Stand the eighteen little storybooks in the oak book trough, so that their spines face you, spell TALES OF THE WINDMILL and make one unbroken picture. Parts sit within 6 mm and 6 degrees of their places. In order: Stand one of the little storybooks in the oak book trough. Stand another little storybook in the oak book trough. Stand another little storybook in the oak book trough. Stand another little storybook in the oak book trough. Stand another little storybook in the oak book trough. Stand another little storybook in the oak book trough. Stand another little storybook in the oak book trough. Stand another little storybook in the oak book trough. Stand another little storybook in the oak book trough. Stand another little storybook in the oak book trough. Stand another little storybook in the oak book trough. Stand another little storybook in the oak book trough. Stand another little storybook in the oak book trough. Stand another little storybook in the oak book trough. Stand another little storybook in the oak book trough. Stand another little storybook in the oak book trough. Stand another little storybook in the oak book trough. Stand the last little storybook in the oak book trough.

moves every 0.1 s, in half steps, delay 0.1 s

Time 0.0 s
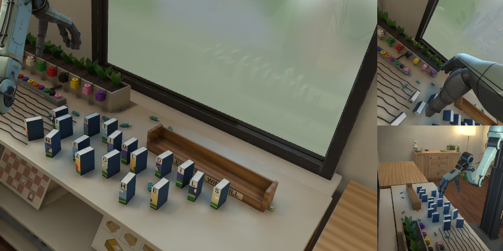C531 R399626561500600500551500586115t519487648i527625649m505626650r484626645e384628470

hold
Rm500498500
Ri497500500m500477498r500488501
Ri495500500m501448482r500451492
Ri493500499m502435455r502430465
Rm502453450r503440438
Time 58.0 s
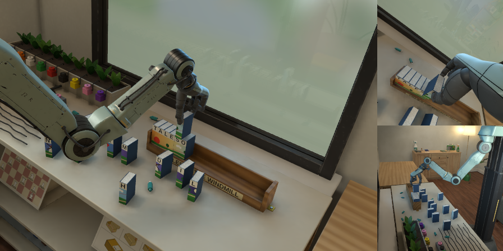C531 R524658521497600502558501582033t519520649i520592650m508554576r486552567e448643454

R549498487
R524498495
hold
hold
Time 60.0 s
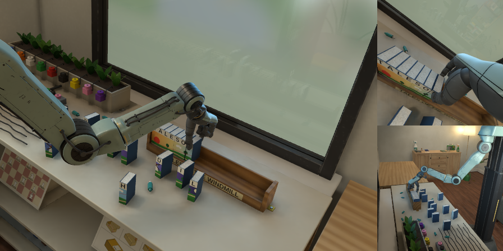C531 R530681521497600503558500581033t519520649i520592650m508554576r486552567e445645451

hold
R498500500500500498500t501511499i501489499
R496500501499500496500t500504500i500496500
Rt500499500i500501500
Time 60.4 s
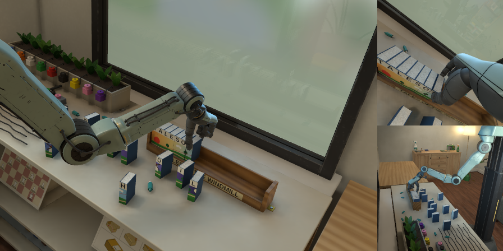C531 R530682521498600502559499581034t519520649i520592650m508554576r486552567e445646451

R498498500
R500492500t500499500i500501500
R500480500
R496456501t500497500i500503500
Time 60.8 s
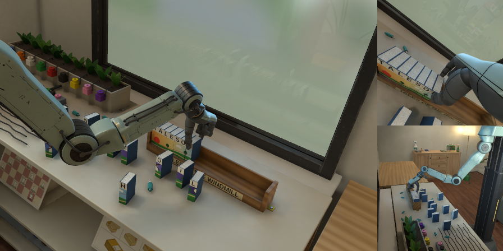C531 R530680521499600502558499581037t519518649i519594650m508554576r486552567e444646451

R486438504498500500500t500493500i500506500m500499504r500499503
R454448518t500491500i500509500m500499508r500499506
R421472531t501491500i500508500m500498509r500499506
R402490535500498500500m500500507r500499507
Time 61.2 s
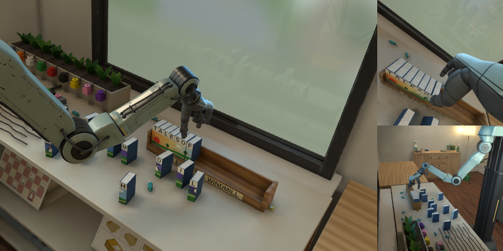C531 R523670523499600502559499581047t519511649i519601650m508552582r486550572e444646452

R400500536m500500506r500499506
R400506536498498500500t500499500m500501504r500498505
R402510537r500499503
R402514537498498502500
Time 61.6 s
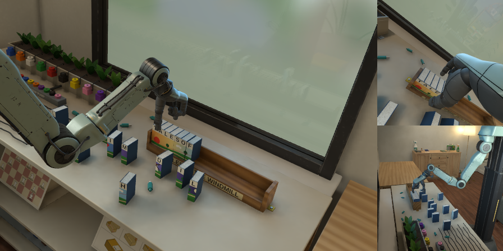C531 R498670532500600501558499582053t519507649i519604650m508552589r486548579e428653453

R404514535500496502500
R404516535500496500500
R402520535
R404522535
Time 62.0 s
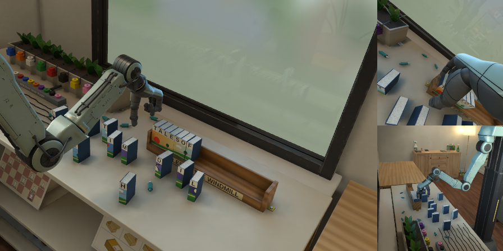C531 R479673539500600501556499583053t519507649i519604650m508553589r486549580e420655452

R406522535500498500500
R408524534
R415526531
R437524525
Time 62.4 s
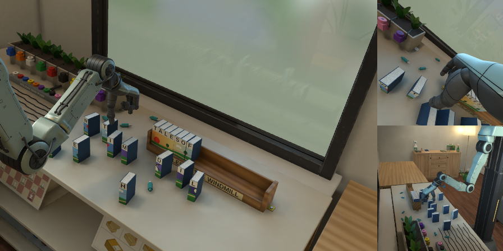C531 R458678547501600500556499583053t519507649i519604650m508553589r486549580e411658450

R458518516
R479510507
hold
R500500500
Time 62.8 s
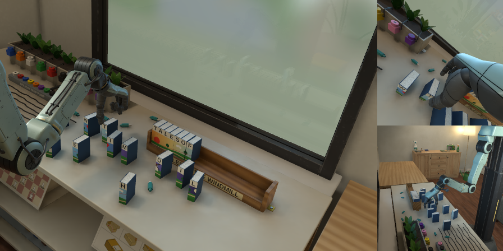C531 R450681549500600500556499583053t519507649i519604650m508553589r486549580e407658449

hold
R500502500i500499500
R500522500500498500500t500504500i500496500
R500540500t500507500i500492500
R500538498500498500500t500510500i500490500
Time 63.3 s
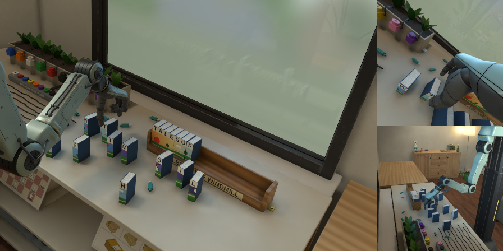C531 R450686550500600500555500584048t519510649i519601650m508553589r486549580e406659447

R500522500t500510500i500490500
R500512500t500509500i500496500
Rt500502500i500496500
Rt501503499i501493499
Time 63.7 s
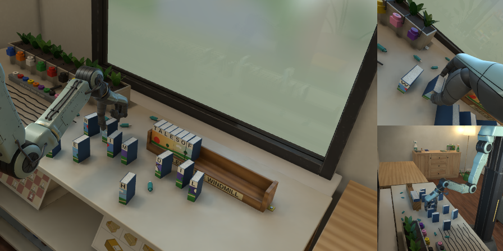C531 R450689550500600501554499584035t519519649i519593650m508553589r486549580e406659446

R500496500t501516497i502479496m500500497r500500497
R500480500t502531493i504468492m500500496r500500496
R500458500t502534492i504468491
R500432500t502532493i505469492m500500496r500500497
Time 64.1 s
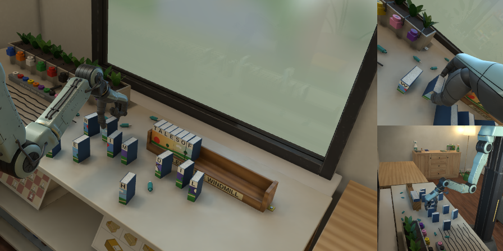C531 R450686549500600501554499584033t520519648i519590650m508553586r486549576e406659446

R504410497t501527495i504473494m500500496r500500497
R523406491t501522496i503477495m500500496r500500497
R548416482t501518497i503481497m500500496r500501497
R571434472498502502500t501513498i502486498m500500496r500501497
